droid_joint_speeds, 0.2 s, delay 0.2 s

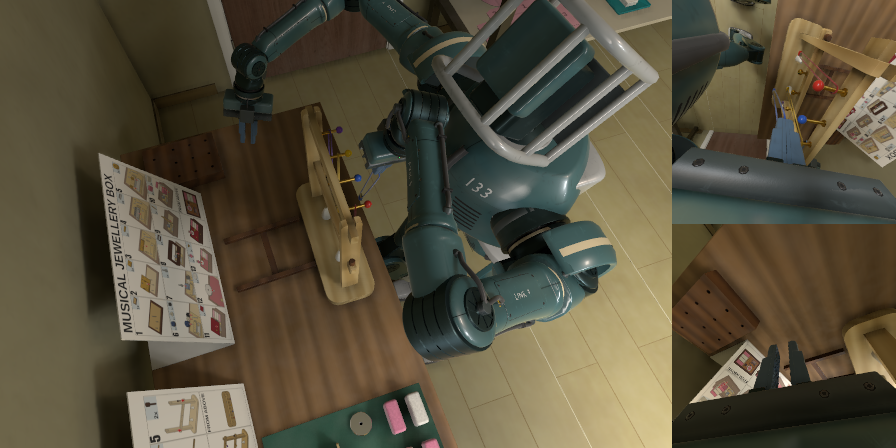R joints 89 78 -96 104 93 -66 -48, 459 -380 146, 24 19 -95, -93 32 -17, 14. L joints 126 11 -80 119 114 -76 22, 243 -71 358, 16 -25 -95, 99 2 16, 0. Torso joints 366. Base. Camera 455 363 1097, -12 -42 -90, -95 31 -2

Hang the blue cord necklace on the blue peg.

[0.00, 0.00, 0.00, 0.00, 0.00, 0.00, 0.00, 0.87, 0.00, -0.01, 0.00, -0.02, 0.00, 0.00, -0.01, 1.00, 0.000, 0.000, 0.000, 0.00]
